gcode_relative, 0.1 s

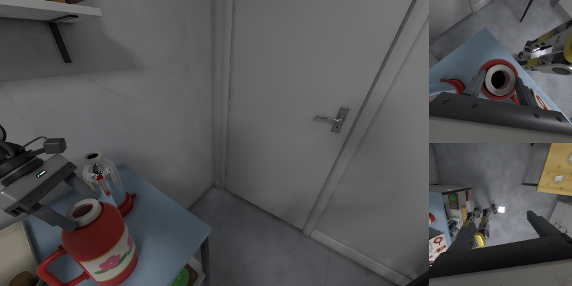R 345 -397 529, 0 0 -100, 0 -100 0, 110. L 266 372 253, 13 -48 -87, -96 -27 0, 63. Base. Head 16 31. Camera 126 25 564, 82 24 -52, 28 -96 0

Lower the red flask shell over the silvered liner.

T2 G91 G1 X0.0 Y0.0 Z0.0 A0.0 B0.0 C0.0 S51.0
